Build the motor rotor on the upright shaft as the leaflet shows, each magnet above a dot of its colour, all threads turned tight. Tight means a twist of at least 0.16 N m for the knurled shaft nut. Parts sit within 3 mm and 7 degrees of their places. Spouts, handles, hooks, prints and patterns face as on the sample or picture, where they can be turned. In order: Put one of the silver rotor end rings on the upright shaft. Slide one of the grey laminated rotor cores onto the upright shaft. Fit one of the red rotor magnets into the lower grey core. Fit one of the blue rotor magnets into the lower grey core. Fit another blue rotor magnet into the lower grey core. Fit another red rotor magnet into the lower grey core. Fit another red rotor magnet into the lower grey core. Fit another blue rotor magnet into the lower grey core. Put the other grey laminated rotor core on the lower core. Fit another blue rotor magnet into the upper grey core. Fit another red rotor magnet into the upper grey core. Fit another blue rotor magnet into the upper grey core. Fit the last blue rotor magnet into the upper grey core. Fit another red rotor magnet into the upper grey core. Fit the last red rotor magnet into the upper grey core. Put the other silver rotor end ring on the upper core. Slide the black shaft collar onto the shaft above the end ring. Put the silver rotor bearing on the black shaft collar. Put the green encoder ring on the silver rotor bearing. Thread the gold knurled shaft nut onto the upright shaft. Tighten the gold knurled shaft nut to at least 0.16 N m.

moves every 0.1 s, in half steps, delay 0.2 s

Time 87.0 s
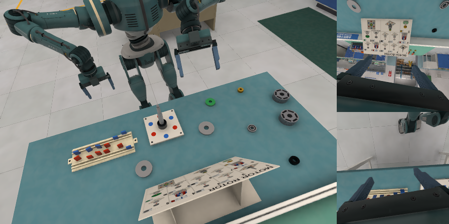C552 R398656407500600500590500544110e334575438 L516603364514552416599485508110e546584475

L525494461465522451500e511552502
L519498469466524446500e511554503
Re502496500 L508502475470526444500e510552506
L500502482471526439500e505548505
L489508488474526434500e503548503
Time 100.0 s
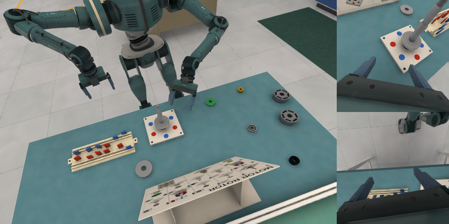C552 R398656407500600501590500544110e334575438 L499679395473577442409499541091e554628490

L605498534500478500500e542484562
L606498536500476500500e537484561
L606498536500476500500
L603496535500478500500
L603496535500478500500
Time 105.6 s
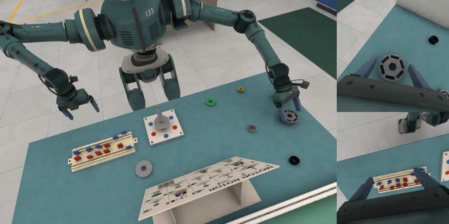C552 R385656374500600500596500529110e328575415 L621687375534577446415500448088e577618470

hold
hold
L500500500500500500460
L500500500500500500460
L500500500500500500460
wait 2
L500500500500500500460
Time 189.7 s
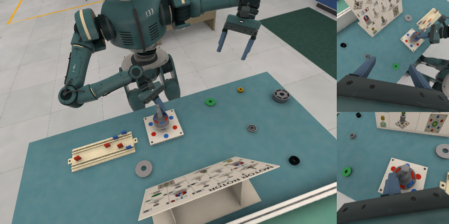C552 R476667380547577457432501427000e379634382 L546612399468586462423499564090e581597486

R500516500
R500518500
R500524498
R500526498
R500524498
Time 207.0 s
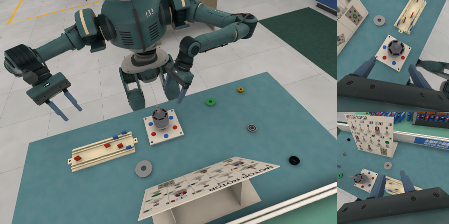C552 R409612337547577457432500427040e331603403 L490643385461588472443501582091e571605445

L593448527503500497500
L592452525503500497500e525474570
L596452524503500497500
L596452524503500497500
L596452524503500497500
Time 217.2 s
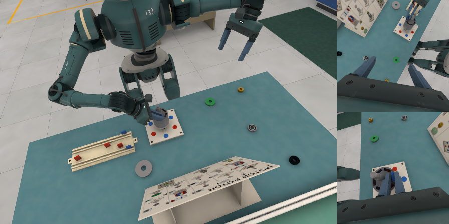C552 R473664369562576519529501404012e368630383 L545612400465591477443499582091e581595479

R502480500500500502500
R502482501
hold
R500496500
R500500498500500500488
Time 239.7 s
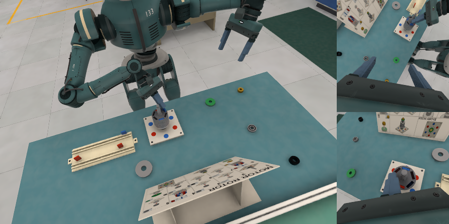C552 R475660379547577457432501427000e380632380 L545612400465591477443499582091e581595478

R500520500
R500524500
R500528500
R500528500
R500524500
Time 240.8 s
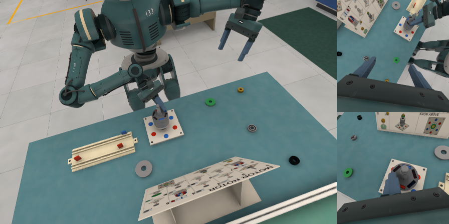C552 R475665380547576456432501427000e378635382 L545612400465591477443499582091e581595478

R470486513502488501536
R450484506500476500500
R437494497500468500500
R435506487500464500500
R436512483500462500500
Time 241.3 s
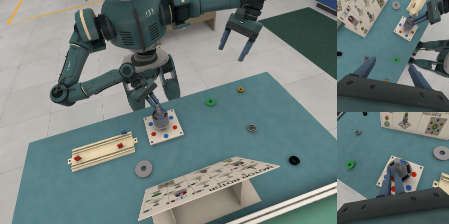C552 R466663381553577465444501417019e364630385 L545612400465591477443499582091e581595478

R436516481500462500500
R438520480502462500500
R437522478500462500500
R437520476500462500500
R435520477500462500500
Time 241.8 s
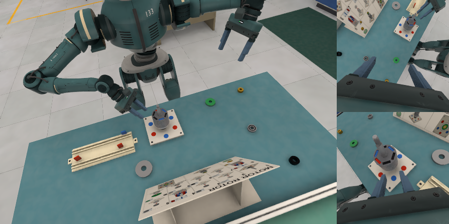C552 R448668376562577486477501403036e340618396 L545612400465591477443499582091e581595478

R435522477500462500500
R435524479500462500500
R438524480500462500500
R440526482500462498500e492496508
R449526486500468498500e500498500
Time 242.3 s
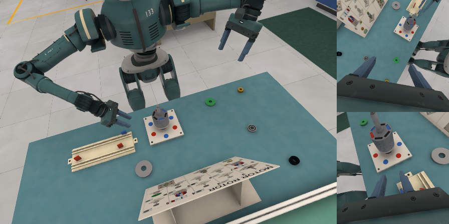C552 R429674369563577511515502401036e333613403 L545612400465591477443499582091e581595478

R467526490498480500500
R483522496498488500500
R494512499
hold
hold
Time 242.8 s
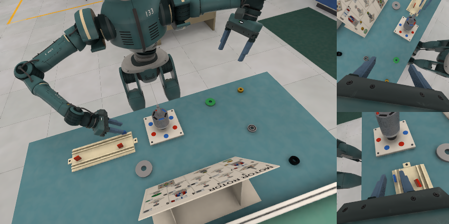C552 R422679367562576519529501404036e333614402 L545612400465591477443499582091e581595479

R502512500500500502483
R501522498500498500500
R502526500500498500500
R502524500
R500524500
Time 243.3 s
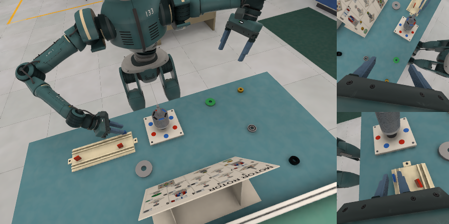C552 R422683367561576520530501405019e335615402 L545612400465591477443499582091e581595479

R500518500
R500510500
hold
hold
R500500500500500500481
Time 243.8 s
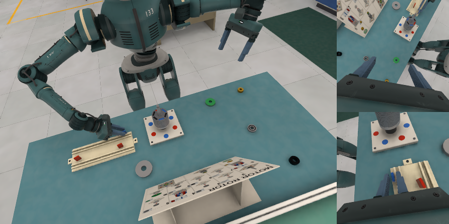C552 R423687367561576520530501405019e335617401 L545612400465591477443499582091e581595479

hold
hold
hold
hold
hold
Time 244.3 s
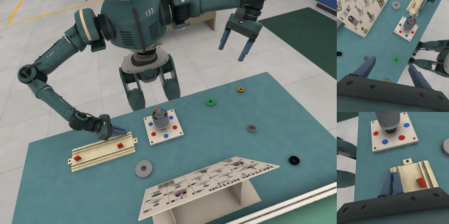C552 R423687367561576520530501405006e335617401 L545612400465591477443499582091e581595479

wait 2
R500482500500498500500
R504464501500496500500
R517448502500488500500
R530440503500476500500
R540444505500470500500
R545454506500466500500
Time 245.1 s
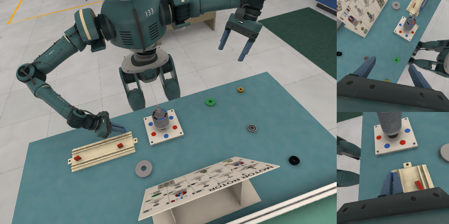C552 R425679368560576524536501407006e337615399 L545612400465591477443499582091e581595479

R543464506500466500500
R542468504500466500500
R545470506500466500500
R545474506500466500500
R543476506500464500500e562494460
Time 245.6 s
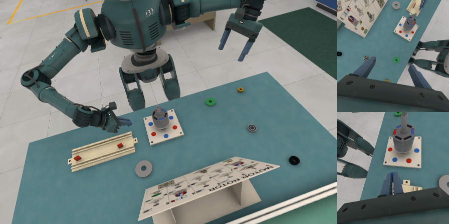C552 R437667369549576542564501423006e350616387 L545612400465591477443499582091e581595479

R543478506500464500500
R543478506500466500500
R543480508500466500500
R544480510500466500500
R546482513500466500500
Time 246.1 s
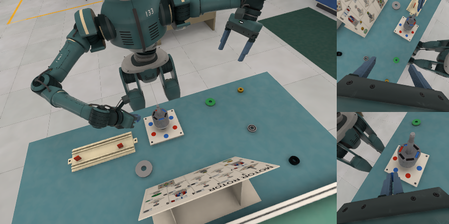C552 R448661370533576556585501448006e368615378 L545612400465591477443499582091e581595479

R545488518500468500500
R543494523500472498500
R533502525500482498500
R520506524
R510506516500498500500
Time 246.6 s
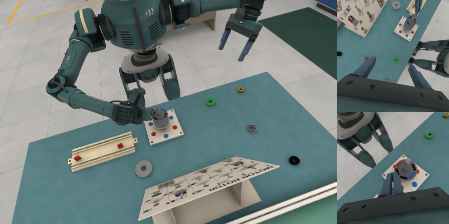C552 R460658375516576563597500475006e385615374 L545612400465591477443499582091e581595479

hold
hold
hold
R500502500
R502506500500498500500
R504510501
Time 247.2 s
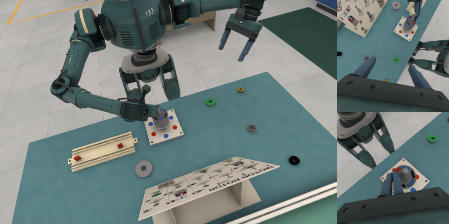C552 R462659378515576564597500477006e386615374 L545612400465591477443499582091e581595479

R504512501500498500500
R502512500
R500510500
R500510500
R500512500
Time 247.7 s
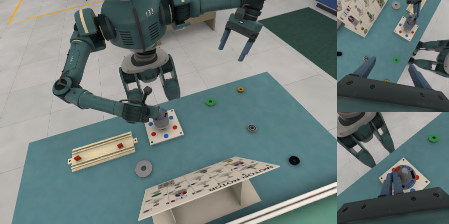C552 R463661378514576564598500478006e387617374 L545612400465591477443499582091e581595479

R500514500
R500516500
R500514500
hold
hold
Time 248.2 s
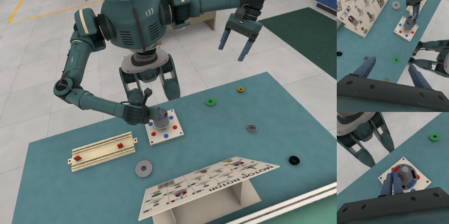C552 R463664378514575564598500478006e387618374 L545612400465591477443499582091e581595479

hold
R500500500500500500500
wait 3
R500500500500500500510
R500500500500500500506
hold
hold
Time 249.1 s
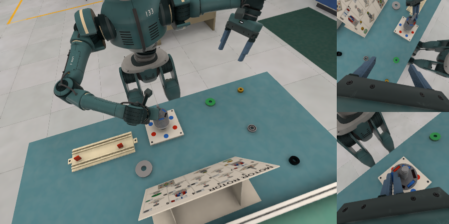C552 R463664378514575564598500478013e387618374 L545612400465591477443499582091e581595479

R500498500
R500490500
R500482500
R500480500
R500482502
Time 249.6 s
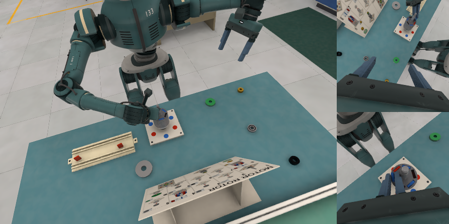C552 R463662378514575564598500478012e387617374 L545612400465591477443499582091e581595479

R500488500
R500496500
hold
R500500500498500500488
hold
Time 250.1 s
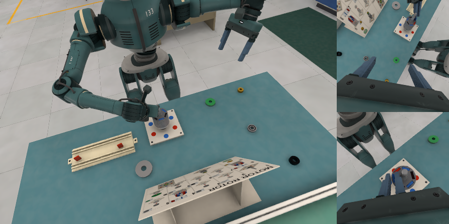C552 R463659378514575564598500478012e387616374 L545612400465591477443499582091e581595479

hold
hold
R500502500
R500510500
R500516500
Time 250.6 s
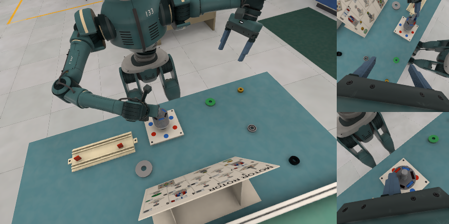C552 R463659378514576563598500478000e387616374 L545612400465591477443499582091e581595479

R500518500
R500524500
R500526502
R500526502
R500524502
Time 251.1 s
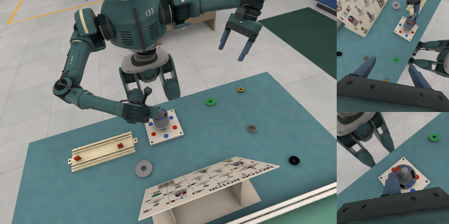C552 R463663378514576563598500478000e387617374 L545612400465591477443499582091e581595479

R500522502
hold
R500516500500500502500
hold
hold
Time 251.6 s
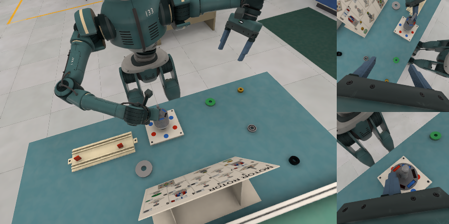C552 R463665378514575564598500478000e388618374 L545612400465591477443499582091e581595479

R491502490498502500500
R478492479498506500536
R459488465498518500500
R444490458500528500500
R440502457500534500500
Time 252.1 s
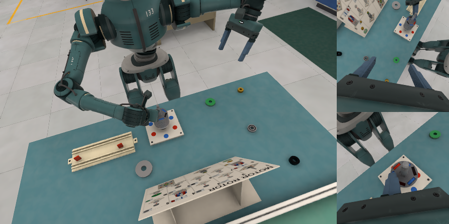C552 R460664375516576563597501475007e383617375 L546612400465591477443499582091e581595479

R439512459500536500500
R439518461500538500500
R442522463500538500500
R442524463500538500500
R442524465500536500500
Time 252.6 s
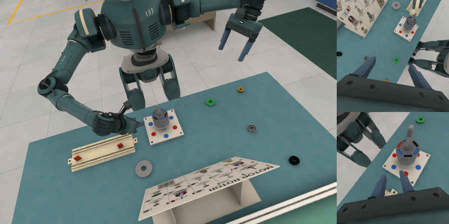C552 R443666364536576554583501444036e363618380 L545612400465591477443499582091e581595479

R442526465500536500500
R442528463500536500500
R444530464500536500500e457494527
R449530467500532500500
R461530476500522500500
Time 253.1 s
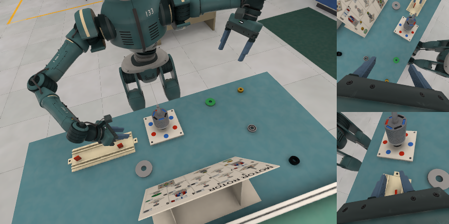C552 R427674354552576539559501419036e349618389 L545612400465591477443499582091e581595479

R478526487500514500500
R492514494
hold
hold
hold
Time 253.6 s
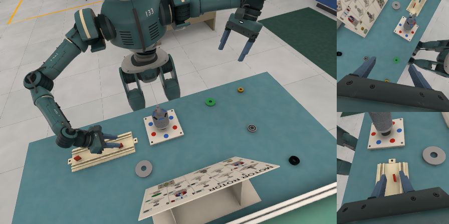C552 R420680350557576531546501411036e346619391 L545612400465591477443499582091e581595479

R502510501500502500483
R503522503500504500500
R501528504500504500500
R500526500
R500524500500502500500
R502518500
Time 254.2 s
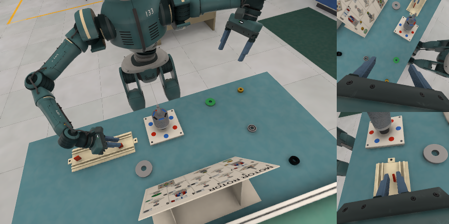C552 R421684350558576529544501410019e346621392 L545612400465591477443499582091e581595479

R500510500
R500504500
hold
R500500500500500500481
hold
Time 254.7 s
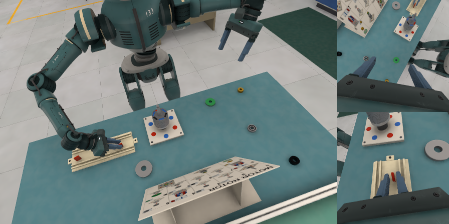C552 R421687350558576529543501410019e347622392 L545612400465591477443499582091e581595479

hold
hold
hold
hold
hold
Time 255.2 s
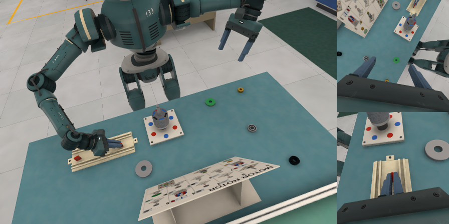C552 R421687350558576529543501410006e347622392 L545612400465591477443499582091e581595479

hold
R502482500
R504462501500504500500
R516446506500514500500
R529440509500526500500
R538446511500532500500
R542456512500534500500
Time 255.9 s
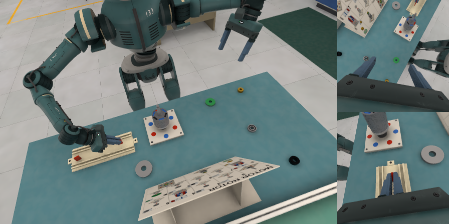C552 R424677351560576523533501406006e343618394 L545612400465591477443499582091e581595479

R540466513500536500500
R538472513500536500500
R540474513502536500500
R540474513502536500500
R538476511500536500500
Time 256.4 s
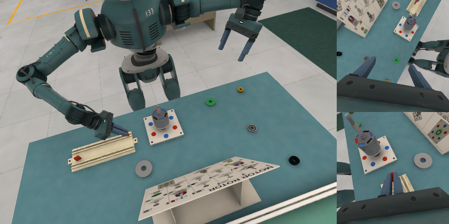C552 R436667355564577499497501400006e339613396 L545612400465591477443499582091e581595479

R538478513500536500500
R541480515502536500500
R540480513501536498500e520496481
R539482515500536500500
R542482519500536500500
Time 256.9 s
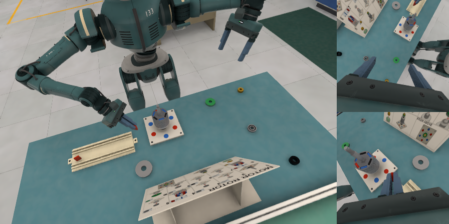C552 R446661358561577480468501405006e342612393 L545612400465591477443499582091e581595479

R544484520500536500500
R544486522500536500500
R548492527500534500500
R551500533502530500500
R542506531500520500500
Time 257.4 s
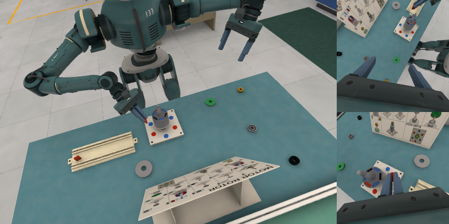C552 R458657364550577461439500421006e356617384 L545612400465591477443499582091e581595478

R527510524500508500500
R512508516
hold
hold
hold
